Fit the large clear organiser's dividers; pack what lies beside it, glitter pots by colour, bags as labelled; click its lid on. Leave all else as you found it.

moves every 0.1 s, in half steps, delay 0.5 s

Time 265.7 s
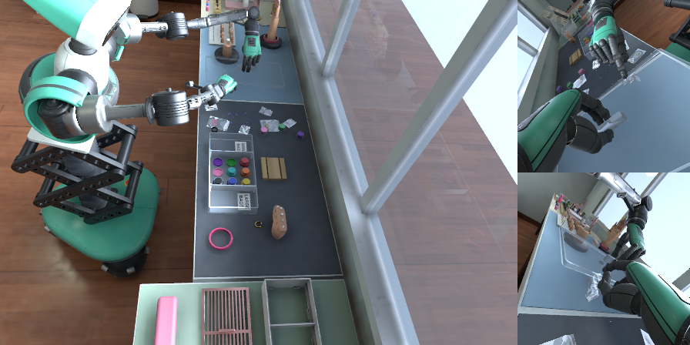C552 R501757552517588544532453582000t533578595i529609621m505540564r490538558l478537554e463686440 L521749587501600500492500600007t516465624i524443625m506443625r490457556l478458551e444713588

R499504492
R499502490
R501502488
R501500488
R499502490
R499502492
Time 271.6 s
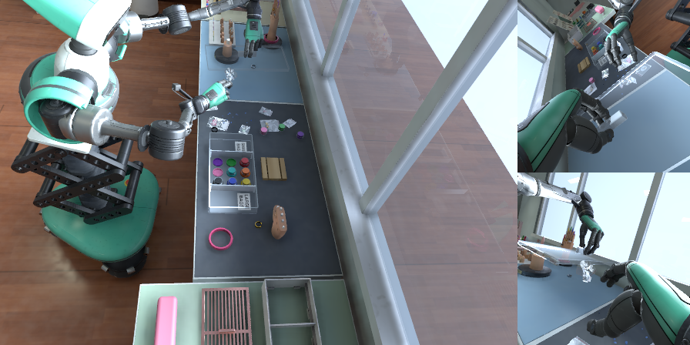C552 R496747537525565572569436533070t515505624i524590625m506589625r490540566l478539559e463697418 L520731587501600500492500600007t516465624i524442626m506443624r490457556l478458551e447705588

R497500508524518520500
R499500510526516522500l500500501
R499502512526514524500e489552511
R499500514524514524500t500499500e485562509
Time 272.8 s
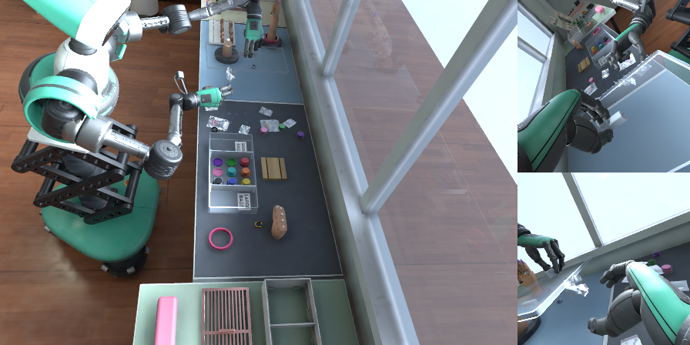C552 R496747544532536587593473477062t515509624i524585625m506586625r490540566l479539560e458724424 L520731587501600500492500600007t515464624i524442626m506443625r490457556l478458551e447705588

R500498500502502502500
hold
R498500500
hold
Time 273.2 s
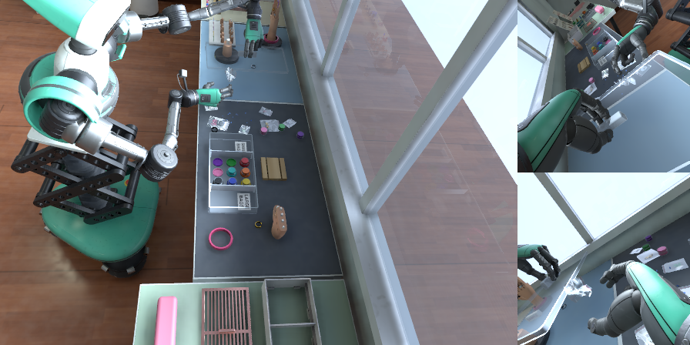C552 R497748547535527590594491466062t515508624i524585625m506586625r490540566l479539560e453735429 L520731587501600500492500600007t515464624i524442626m506443625r490457556l478458551e447705588

hold
hold
hold
hold
hold
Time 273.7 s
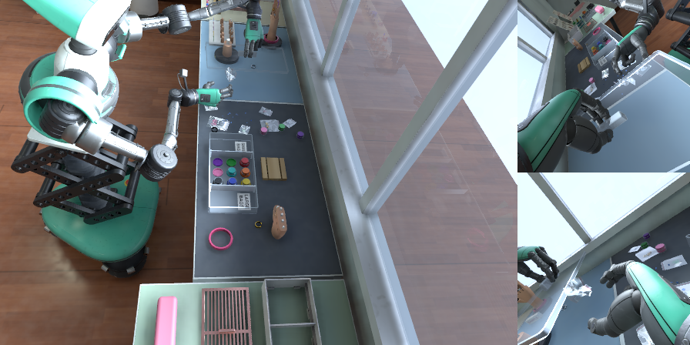C552 R497748547535527590594492466062t515508624i524585625m506586625r490540566l479539560e452735429 L520731587501600500492500600007t515464624i524442626m506443625r490457556l478458551e447705588

R502498500
R513492507
R524486516
R526486522
R526488524
R521492526
R515496527
R511500527
R509500527e501490528
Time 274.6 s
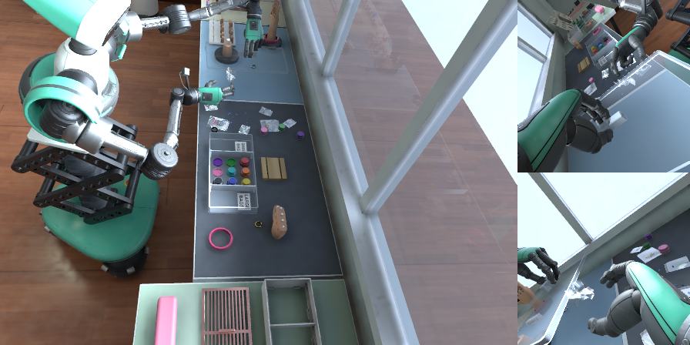C552 R499746549535526590594492466062t515508624i524585625m506586625r490540566l479539560e453734431 L520731587501600500492500600007t515464624i524442626m506443625r490457556l478458551e447705588

R509500527
R508500523
R505500514
hold
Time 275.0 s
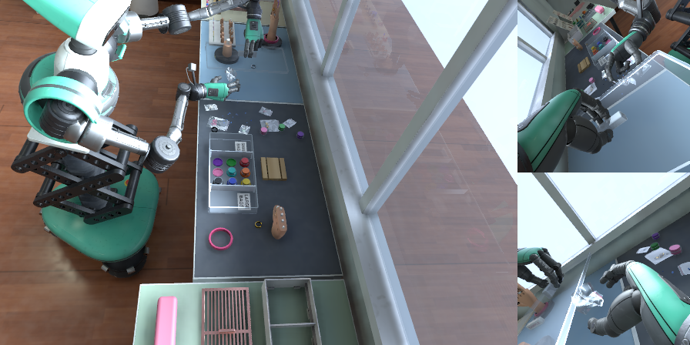C552 R504745555535526590594492466062t515508624i524585625m506586625r490540566l479539560e453733438 L520731587501600500492500600007t515464624i524442626m506443625r490457556l478458551e447705588

hold
hold
R498500500i500499500m500499500
Rt500505500i500495500m500495500
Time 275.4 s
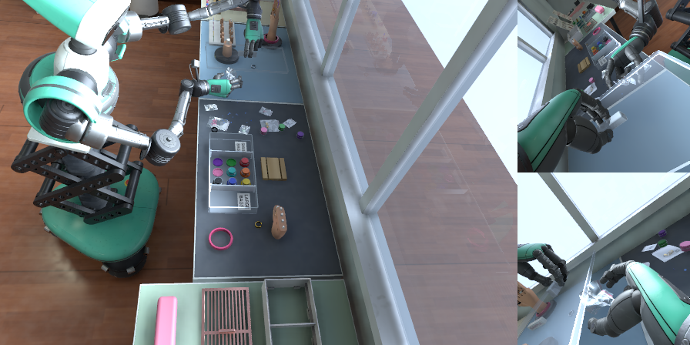C552 R506745560535526590594492466062t515508624i524585625m506586625r490540566l479539560e453731443 L520731587501600500492500600007t515464624i524442626m506443625r490457556l478458551e447705588

R500500500500498500500
Ri500495500m500495500
R500498498t500504500i500495500m500495500
Rt500504500i500495500m500495500
Rt500504500i500495500m500495500
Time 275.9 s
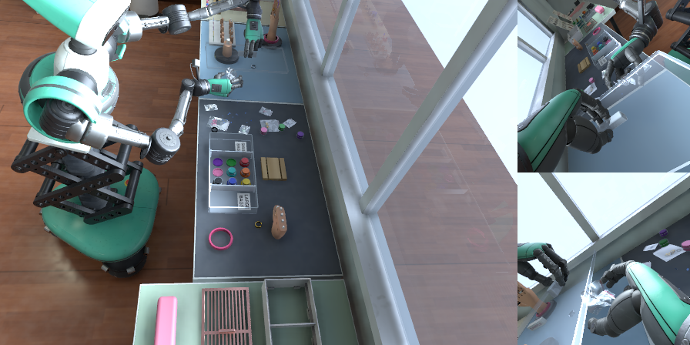C552 R506745561535526590594492466060t515509624i524584625m506584625r490540566l479539560e453731444 L520731587501600500492500600007t515464624i524442626m506443625r490457556l478458551e447705588

Rt500504500i500495500m500495500
Rt500504500i500495500m500495500
Rt500504500i500495500m500495500
Rt500504500i500495500m500495500
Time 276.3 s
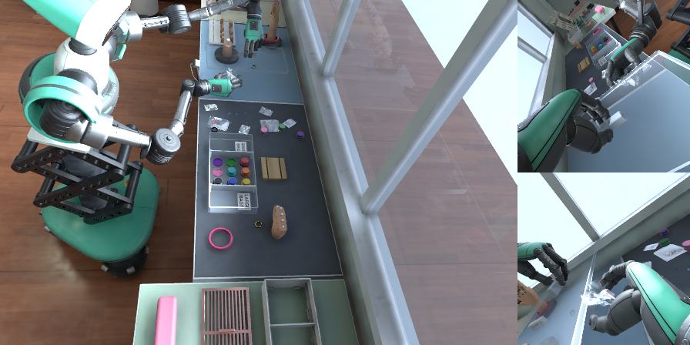C552 R506745560534526590594492466048t515515624i524577625m506578625r490540566l479539560e453731443 L520731587501600500492500600007t515464624i524442626m506443625r490457556l478458551e447705588

Rt500504500i500495500m500495500
Rt500505500i500495500m500495500
Rt500505500i500495500m500495500
Rt500505500i500495500m500495500
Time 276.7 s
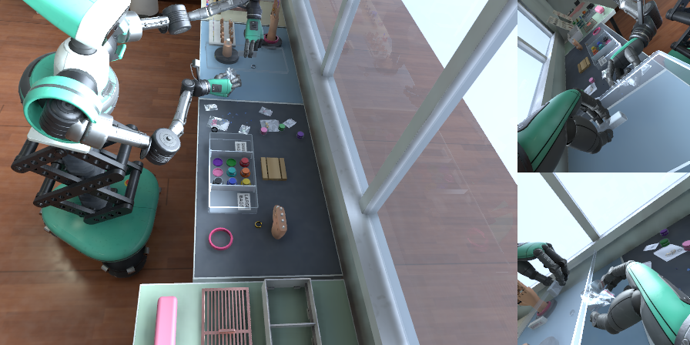C552 R507745560534526590594492466039t515519624i524572625m506572625r490540566l479539560e453731443 L520731587501600500492500600007t515464624i524442626m506443625r490457556l478458551e447705588

Rt500505500i500495500m500495500
Rt500505500i500495500m500495500 Lt502484494i499508498m500510495
Rt500505500i500494500m500495500
Rt500505500i500494500m500495500
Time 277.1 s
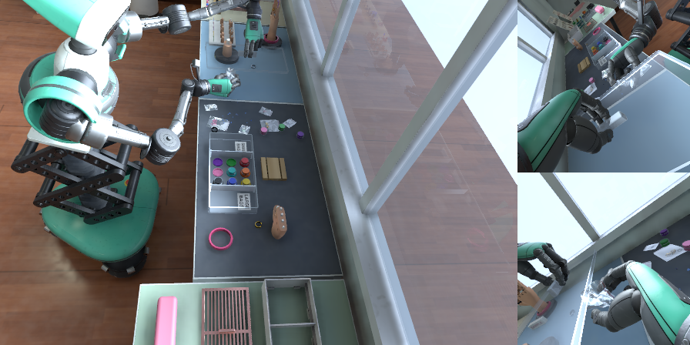C552 R506745560534526590594492466028t515524625i524566625m506566625r490540566l479539560e453731443 L520731587501600500492500600007t515464624i524442625m506443625r490457556l478458551e447705588

Rt500505500i500494500m500495500
Rt500506500i500494500m500495500
Rt500506500i500493500m500495500
Rt500506500i500493499m500495500
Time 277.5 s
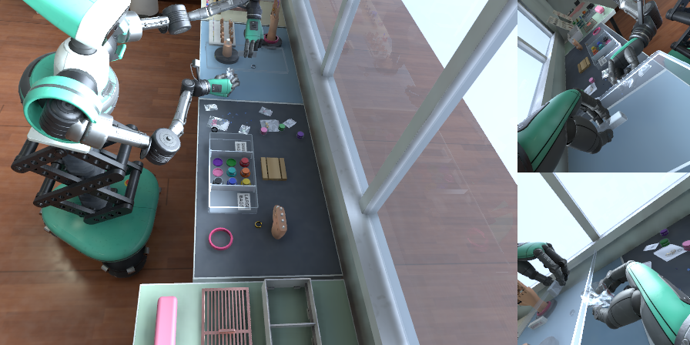C552 R506745560534526590594492466016t515529625i524560626m506560625r490540566l479539560e453731443 L520731587501600500492500600007t515464624i524442626m506443625r490457556l478458551e447705588

Rt500507499i499493498m500494499
Rt500507499i499494498m500494499
Rt500508499
Rt501508498i498496499m500499499
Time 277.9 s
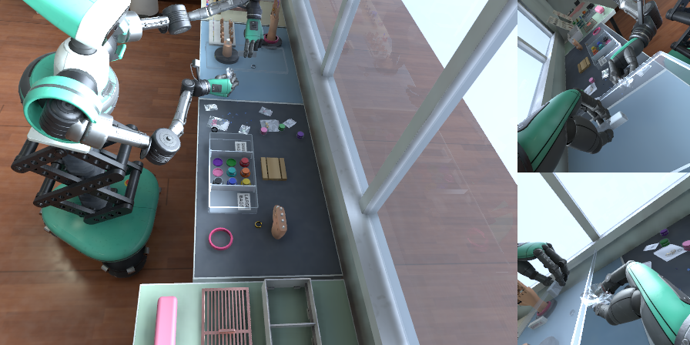C552 R506745560534526590594492466004t515535625i524554626m506554626r490540566l479539560e453731443 L520731587501600500492500600007t516465624i524442626m507443625r490457556l478458551e447705588

Rt502515495i497492497m499496497r500500497l500500498
Rt503522491i496488495m499492495
Rt503522491i496486495r500500497l501500497
Rr500500497l501501497
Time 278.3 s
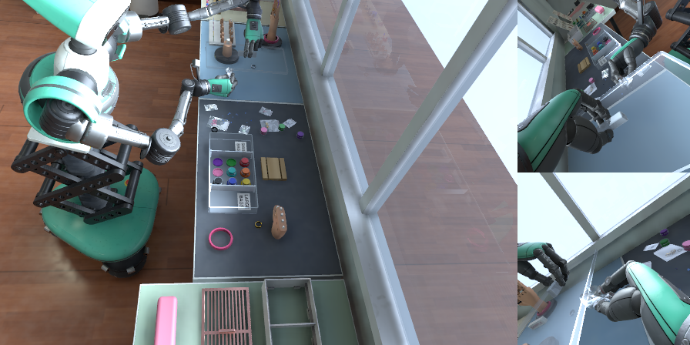C552 R507745560534526590594492466000t514538625i525551626m506548625r490540566l479539560e453731443 L520731587501600500492500600007t516465624i524443626m507443625r490457556l478458551e447705588

Rr500500497
Rr500500497l501500498
Rr500500497l500500498
Rl500500498
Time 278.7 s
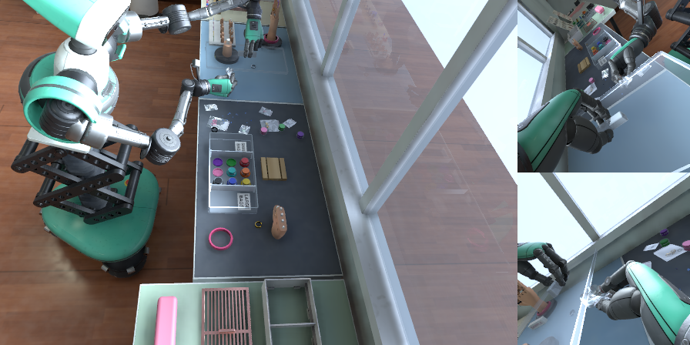C552 R507745560534526590594492466000t515542624i526551626m506546624r490540564l479539558e453731443 L520731587501600500492500600007t516465624i524443626m507443625r490457556l478458551e447705588

Rr500501497l500500498
Rl500501498
hold
Rr499501498
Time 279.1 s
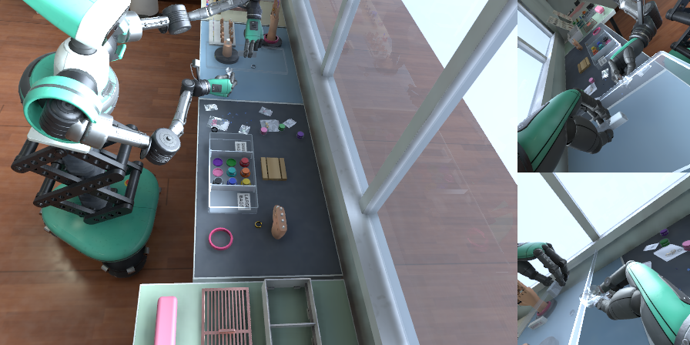C552 R506745560534526590594492466000t515542624i527551626m506546624r490540560l479540555e453731443 L520731587501600500492500600007t516465624i524443626m507443625r490457556l478458551e447705588

Rl500501499
Rr500501499
Rr500502499
hold
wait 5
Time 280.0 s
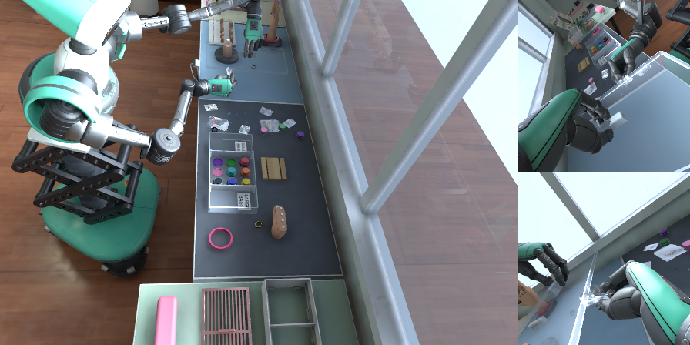C552 R507745560534526590594492466000t515542624i527551626m506546624r490543556l478542551e453731443 L520731587501600500492500600007t516465624i524443626m507443625r490457556l478458551e447705588

hold
hold
Lt503483494
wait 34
R478502498e492518497 L482500498
R455504494e481534492 L459502496e454532543
R435508492 L439508496e431534557
R421510491 L425512493e419532560
R411518488e463550489 L417516490e409528559
